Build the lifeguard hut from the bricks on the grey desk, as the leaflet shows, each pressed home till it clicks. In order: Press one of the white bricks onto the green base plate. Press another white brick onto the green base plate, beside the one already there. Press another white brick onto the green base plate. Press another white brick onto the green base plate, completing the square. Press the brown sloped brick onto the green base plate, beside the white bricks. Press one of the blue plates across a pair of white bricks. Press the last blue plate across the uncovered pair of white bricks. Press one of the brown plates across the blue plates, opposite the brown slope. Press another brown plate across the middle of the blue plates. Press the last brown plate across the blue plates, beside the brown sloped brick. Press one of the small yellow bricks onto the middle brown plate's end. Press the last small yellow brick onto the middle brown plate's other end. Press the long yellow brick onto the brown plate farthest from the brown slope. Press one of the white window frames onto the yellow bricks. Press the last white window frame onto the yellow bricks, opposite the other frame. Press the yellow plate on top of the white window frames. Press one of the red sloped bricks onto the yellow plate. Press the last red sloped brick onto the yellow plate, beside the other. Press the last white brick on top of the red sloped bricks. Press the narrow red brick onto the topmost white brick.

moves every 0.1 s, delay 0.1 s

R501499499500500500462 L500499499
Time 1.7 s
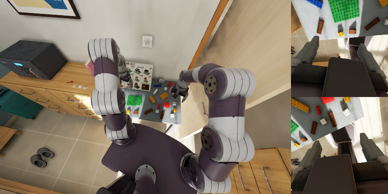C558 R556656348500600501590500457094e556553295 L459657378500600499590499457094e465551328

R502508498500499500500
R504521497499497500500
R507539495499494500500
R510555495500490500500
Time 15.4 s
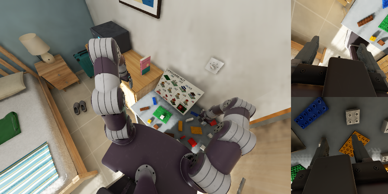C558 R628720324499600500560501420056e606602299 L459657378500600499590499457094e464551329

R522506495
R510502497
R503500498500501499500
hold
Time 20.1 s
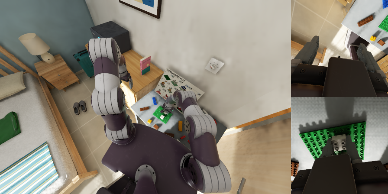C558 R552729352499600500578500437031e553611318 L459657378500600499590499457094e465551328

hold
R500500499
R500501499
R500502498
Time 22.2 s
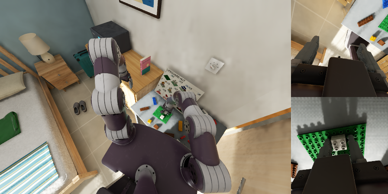C558 R552730352499600500578501437042e553613318 L459657378500600499590499457094e465551328

R500486500
R501472499500500499500
R504462495
R510461487500501500514
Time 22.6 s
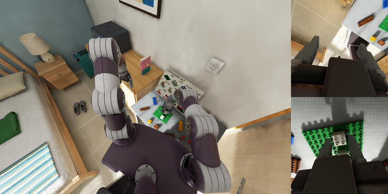C558 R552723352500600500578500437042e553607318 L459657378500600499590499457094e465551328

R525470472
R539483457499502500500
R548494447499503500500e537479491 Le500502501
R550499444499503500500
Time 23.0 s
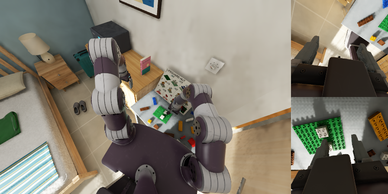C558 R564713339500600501576501436056e560592314 L459657378500600499590499457094e465551328

R549503444499503500500
R548505445499503500500
R548506444499504500500e553502483 Le500501500
R548507444500504500500e556506478
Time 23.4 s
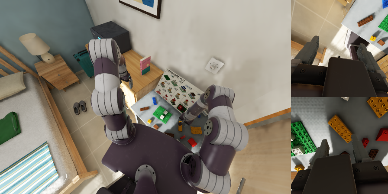C558 R584715317500600500574500432056e578589309 L459657378500600499590499457094e465552328

R548509445500503500500e557509469
R548509446500503500500e554510461
R547509446500503499500e552510456
R546510447500503499500e549511452
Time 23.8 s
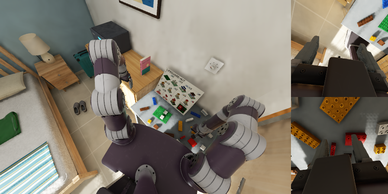C558 R604718294499600501570501429056e601591296 L459657378500600499590499457094e464552328

R543509451499503499500
R538508458
R527506470499501499500
R516504481
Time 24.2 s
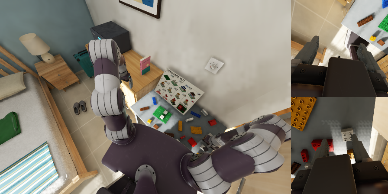C558 R621722276499600501568501427056e619595277 L459657378500600499590499457094e464552328

R507501491
hold
hold
hold
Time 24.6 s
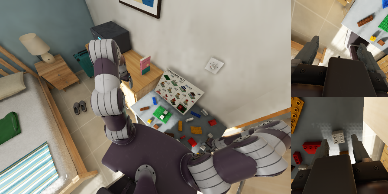C558 R624723272500600500568500426056e622596271 L459657378500600499590499457094e465552328

hold
hold
hold
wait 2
R496507499500500500492
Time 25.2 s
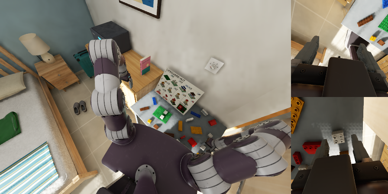C558 R624723272500600500568500426056e622596272 L459657378500600499590499457094e465552328

R493515498
R494520498500499500500
R497520499
R498515500
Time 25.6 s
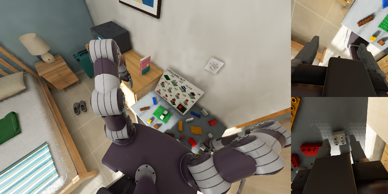C558 R623728272500600500568500427048e622602272 L459657378500600499590499457094e465552328

R499507500
hold
hold
R500499499500500500473
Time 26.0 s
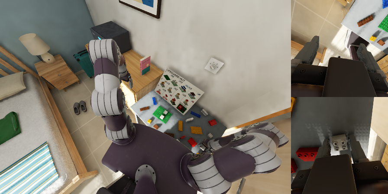C558 R622732272500600500568500427048e622606273 L459657378500600499590499457094e464552328

hold
hold
hold
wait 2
R497487501
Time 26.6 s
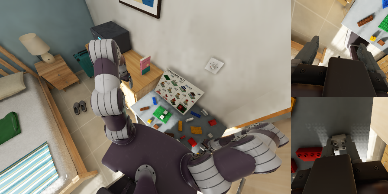C558 R622732272500600500568500427030e623606273 L459657378500600499590499457094e465552328

R493473504
R481463515
R466460527500499500500
R454466538500498500500
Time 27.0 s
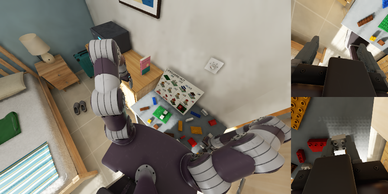C558 R617721277501600500568499427030e619597276 L459657379500600499590499457094e464552329

R447476542500498501500
R445485544501498501500
R445490544501498501500
R444494544501498501500
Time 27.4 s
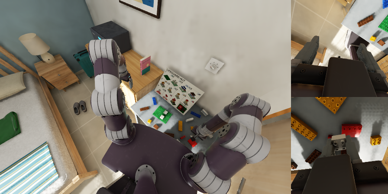C558 R596712294501600499571499429030e600586295 L459657378500600499590499457094e465552328

R444497545501497501500
R444500545501497501500
R445501546
R445503546501498501500
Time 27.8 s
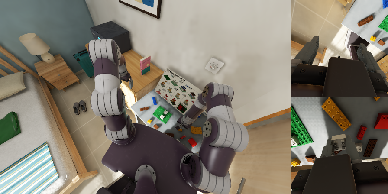C558 R572711313501600499573499432030e574585309 L459657378500600499590499457094e465552328

R445505546500497501500e450512508 Le500499501
R445507548500497500500
R445510548501498500500
R447515542
